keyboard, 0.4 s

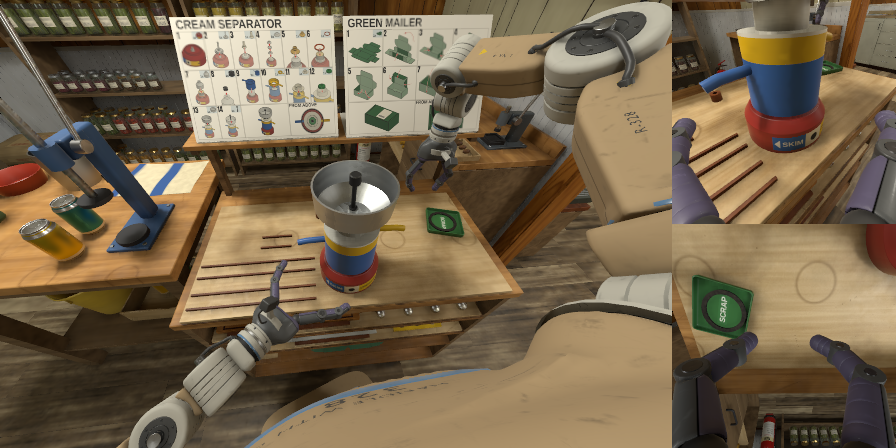R 255 401 520, 0 100 0, -100 0 -4, 50, tips 0 -33 146, 0 33 147. L -50 459 247, 58 16 80, 81 -1 -59, 126, tips 0 91 136, 0 -90 136. Base. Head -24 47. Camera 605, 0 73 68, 100 0 0

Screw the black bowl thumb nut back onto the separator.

esc
